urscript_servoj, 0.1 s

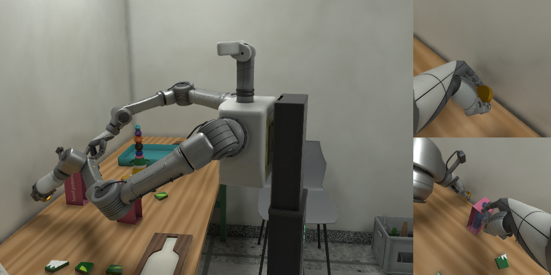R joints 86 49 -89 78 -80 38 -154, 708 -50 950, -15 25 -96, 92 40 -4, 0, tips 27 85 102, 31 118 131, 5 44 70, -11 40 64. L joints 52 28 -48 78 19 -75 130, 842 154 868, 47 -46 -75, -46 -86 23, 27, tips 14 -20 134, 17 -78 135, 7 -49 68, -11 -47 60. Torso joints 683. Base. Camera -230 1355 1494, 29 -92 -26, -95 -30 -1
servoj([1.5007, 0.8548, -1.5464, 1.3574, -1.4025, 0.6648, -2.6817]) # right
rq_move(255) # right
set_thumb([0.027, 0.085, 0.102]) # right
set_index([0.031, 0.118, 0.131]) # right
set_middle([0.005, 0.044, 0.070]) # right
set_ring([-0.011, 0.040, 0.064]) # right
servoj([0.9143, 0.4905, -0.8445, 1.3591, 0.3303, -1.3031, 2.2768]) # left
rq_move(189) # left
set_thumb([0.014, -0.020, 0.134]) # left
set_index([0.017, -0.078, 0.135]) # left
set_middle([0.007, -0.049, 0.068]) # left
set_ring([-0.011, -0.047, 0.060]) # left
set_torso([0.683])
set_base([0.000, 0.000, 0.0000])

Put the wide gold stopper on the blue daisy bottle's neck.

servoj([1.5012, 0.8517, -1.5472, 1.3529, -1.3995, 0.6708, -2.6837]) # right
set_index([0.030, 0.117, 0.131]) # right
set_middle([0.006, 0.044, 0.070]) # right
set_ring([-0.011, 0.041, 0.064]) # right
servoj([0.9353, 0.5295, -0.8619, 1.4283, 0.3736, -1.2951, 2.1464]) # left
rq_move(226) # left
set_thumb([0.015, -0.040, 0.130]) # left
set_index([0.018, -0.060, 0.131]) # left
set_middle([0.007, -0.048, 0.068]) # left
set_ring([-0.011, -0.046, 0.061]) # left
set_base([0.000, 0.000, 0.0003])
